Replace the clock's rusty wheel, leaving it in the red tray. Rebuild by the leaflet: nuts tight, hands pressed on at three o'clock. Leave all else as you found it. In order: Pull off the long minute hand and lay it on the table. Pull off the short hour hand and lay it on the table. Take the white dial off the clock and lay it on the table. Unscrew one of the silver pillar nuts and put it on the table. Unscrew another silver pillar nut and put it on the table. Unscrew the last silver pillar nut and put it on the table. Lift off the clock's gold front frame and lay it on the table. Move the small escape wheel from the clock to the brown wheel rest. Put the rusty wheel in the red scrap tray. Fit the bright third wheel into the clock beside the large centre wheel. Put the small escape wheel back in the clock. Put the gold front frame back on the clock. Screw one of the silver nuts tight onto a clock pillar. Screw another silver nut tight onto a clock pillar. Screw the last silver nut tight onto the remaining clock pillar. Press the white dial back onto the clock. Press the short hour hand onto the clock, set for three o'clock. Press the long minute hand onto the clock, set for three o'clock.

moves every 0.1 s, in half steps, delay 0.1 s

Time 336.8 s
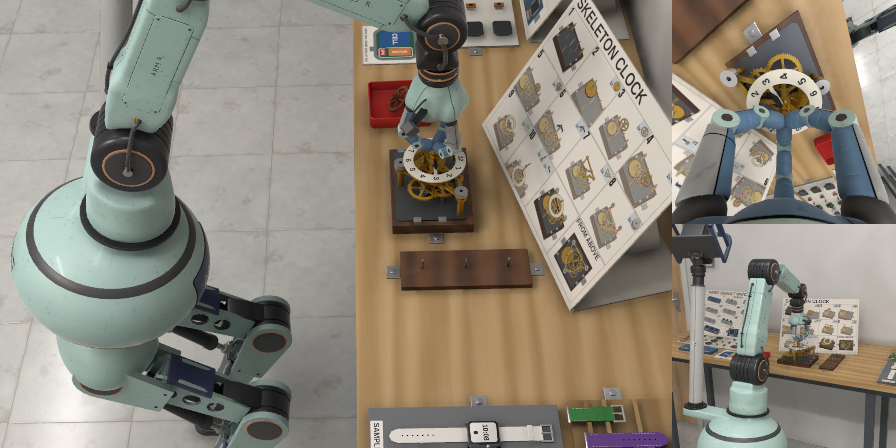C548 R528800556501600499451501587000t500493633i507504633m493504633e448705556

R500516500
R500522500
R500526500
hold
R500522500
R500508500t500500501i499499500m501499500
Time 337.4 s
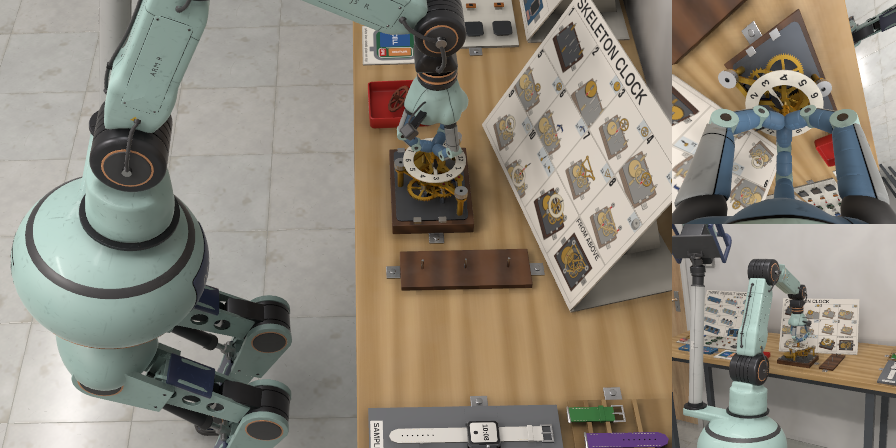C548 R528801556502600499451501587000t500493631i507505632m493505632e448705556

R500494500t500497501i502501501m498501501
R500492500t500494501i504502501m496502501
R500494500m496502500
hold
hold
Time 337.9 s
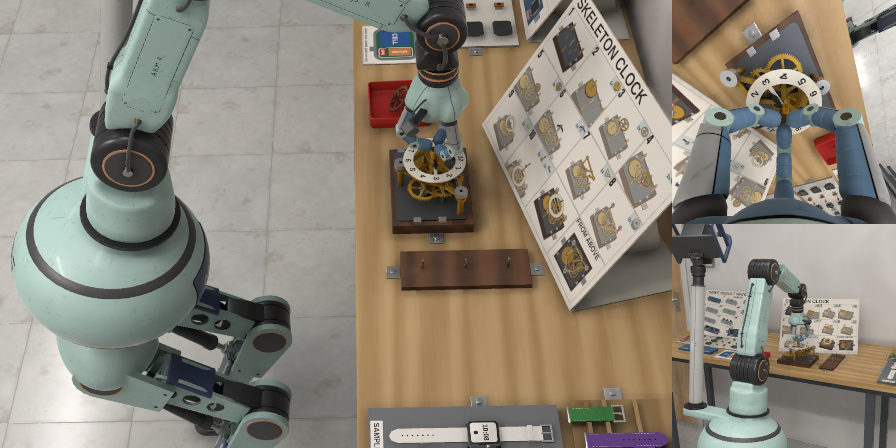C548 R528799556501600499451501587009t500487633i511506633m489506632e447705556

R498484503t500495500i505503500m495503500
R492466509t500483501i515509500m485509500
R480454523t500479505i521512507m479512508
R470446538t500482506m483510507
R464440546
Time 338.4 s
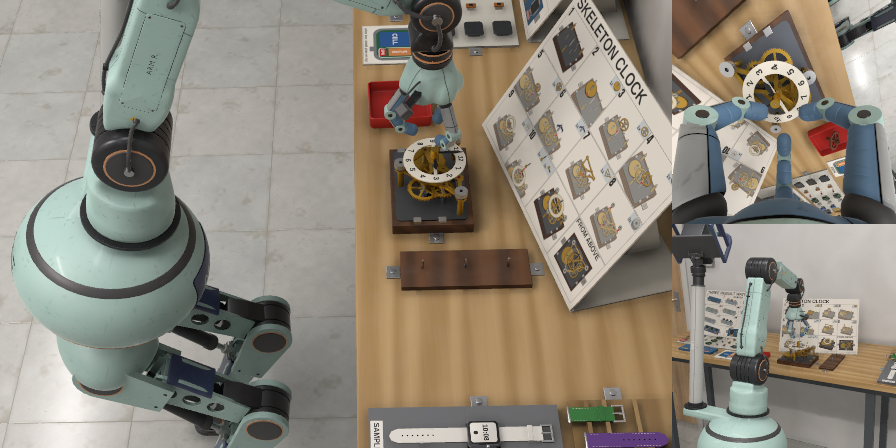C548 R523788562501600499451501587055t500465638i531518639m469518639e441703557

R462438549
R464444543
R471452536
R484472520
R496492507t500499500
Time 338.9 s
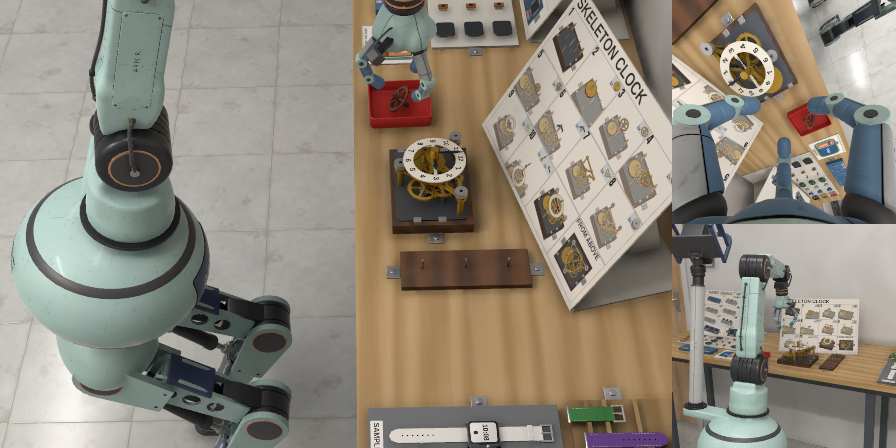C548 R516776571501600499451502587059t500463639i532519640m467519639e431700557

hold
hold
hold
hold
hold
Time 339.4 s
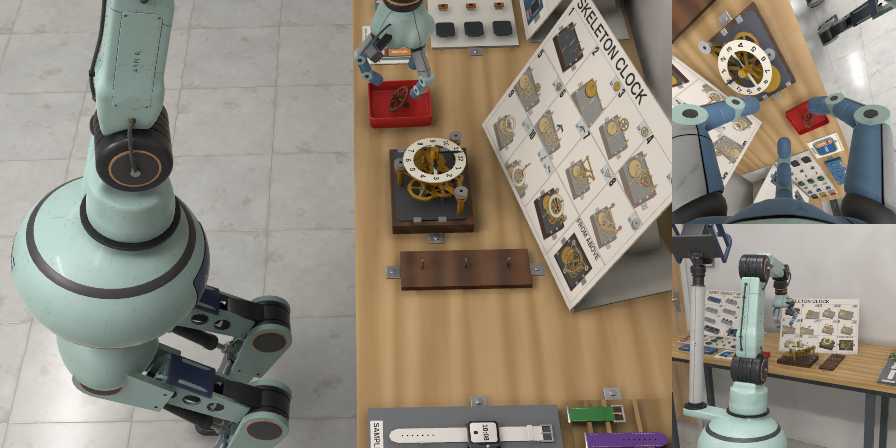C548 R516776571501600499451501587060t500462639i532519640m467519639e431700557

hold
hold
hold
hold
hold
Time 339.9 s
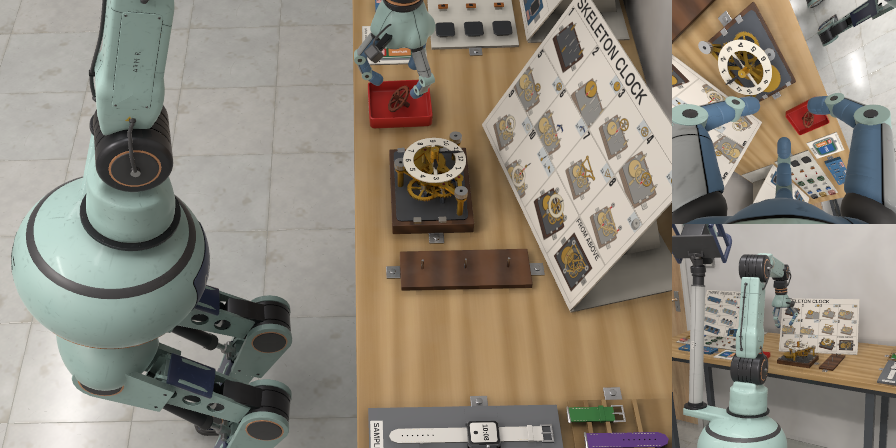C548 R516776571501600499451501587060t500462639i532519640m467519639e431700557

done
